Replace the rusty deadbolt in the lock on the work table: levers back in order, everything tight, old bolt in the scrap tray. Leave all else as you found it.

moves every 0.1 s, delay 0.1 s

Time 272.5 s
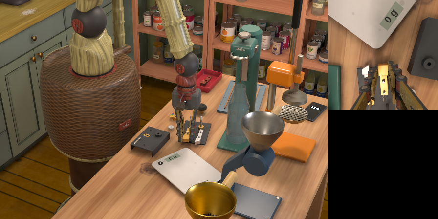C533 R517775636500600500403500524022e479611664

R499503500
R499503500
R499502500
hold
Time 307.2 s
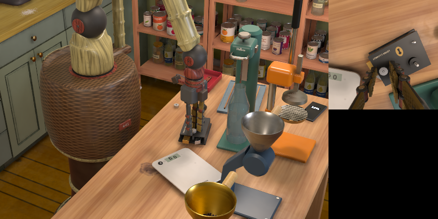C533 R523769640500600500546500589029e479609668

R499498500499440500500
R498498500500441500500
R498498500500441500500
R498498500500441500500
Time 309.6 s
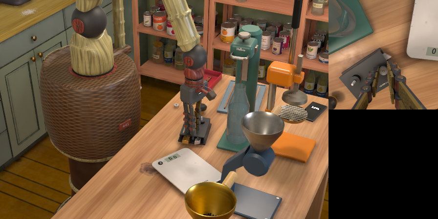C533 R524769639500600501430501429018e479609668

R498499500500523500504
R498499500500544500500
R498500500500557500500
R498500500500559499500
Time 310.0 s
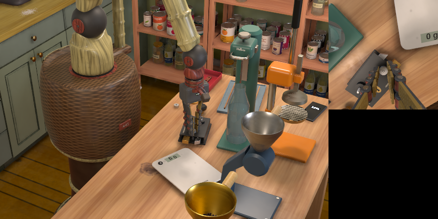C533 R524769639500600500404500473018e479609668

R498500500500559499500
R498500500501559499500
R498500500501560500500
R498500500501560500500
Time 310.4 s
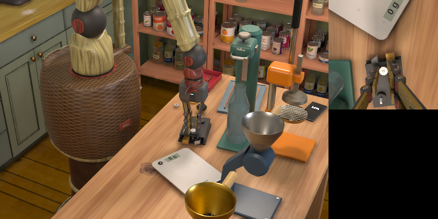C533 R523769639501600500415501553018e479609668

R499500501500560500500
R499500501500559500500
R499500501501559499500
R499500500501560499500
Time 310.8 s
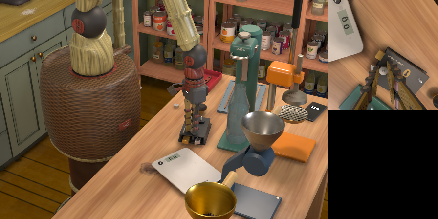C533 R523769639500600499493501600018e479609668

R499500500501560499500
R499500500500559500500
R499500500500559500500
R499500500500560499500
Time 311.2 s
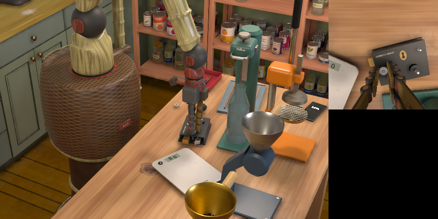C533 R523769639499600499561501579018e479609668

R499500500500560499500
R499500500500559499500
R499500500500559499500
R499500500500560499500
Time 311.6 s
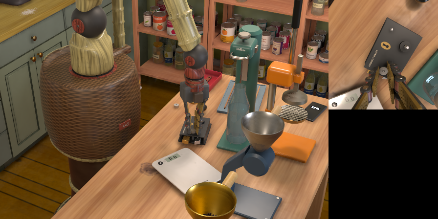C533 R523769639499600500600501507018e479609668

R499500500500560499500
R499500500500560499500
R499500500500559499500
R499500500500559499500
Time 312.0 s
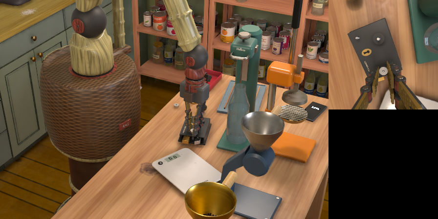C533 R523769640499600500572501431018e479609668

R499500500500559499500
R499500500500560499500
R499500500500560499500
R499500500500556500500
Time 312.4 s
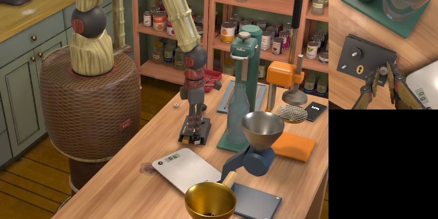C533 R523769640500600501497501400018e479609668

R499500500500536500500
R499500500500515500500
hold
hold
